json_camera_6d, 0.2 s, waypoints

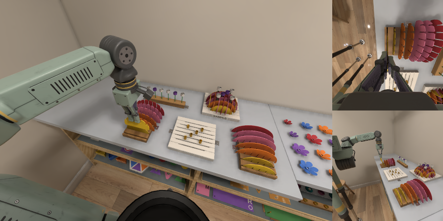R -121 27 504, 0 72 70, 29 -67 68, 1. Base. Camera 514, 0 -72 -70
{"arm": {"position": [-0.121, 0.027, 0.504], "rotation": [-0.956, -0.202, 0.213, 0.294, -0.667, 0.684], "gripper": 0.001}, "base": [0.000, 0.000, 0.000]}

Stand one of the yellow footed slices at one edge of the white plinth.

{"arm": {"position": [-0.071, 0.019, 0.482], "rotation": [-0.956, -0.203, 0.214, 0.295, -0.663, 0.688], "gripper": 0.000}, "base": [0.000, 0.000, 0.000]}
